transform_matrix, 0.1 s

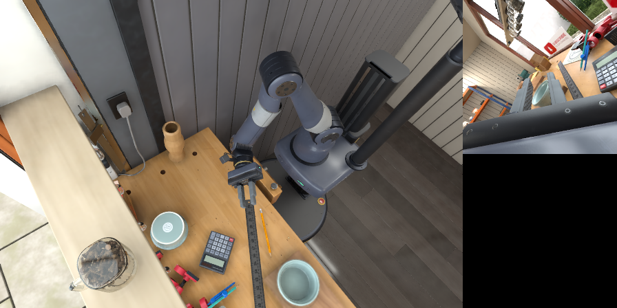R 457 65 170, 53 85 5, 68 -39 -62, 27. Camera 721 238 1020, -33 -35 -87, -80 59 7
matrix: 0.500 0.683 0.531 0.457 -0.362 -0.392 0.846 0.065 0.786 -0.616 0.051 0.170; gripper: 0.027

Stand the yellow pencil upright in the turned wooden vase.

matrix: 0.453 0.756 0.473 0.439 -0.150 -0.459 0.876 0.070 0.879 -0.468 -0.095 0.148
